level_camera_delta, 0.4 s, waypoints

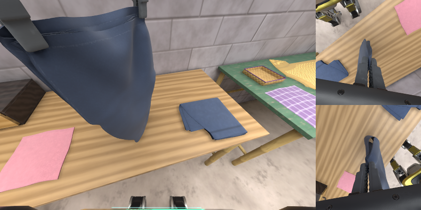R -42 37 339, -6 100 4, 83 8 -55, 5. L -146 35 135, -7 100 4, -83 -8 56, 5. Base. Head 0 48. Camera 1334, 0 74 67, 100 0 0

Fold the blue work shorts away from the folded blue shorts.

R524495476498530500502 L488496512499529499502 B500500500
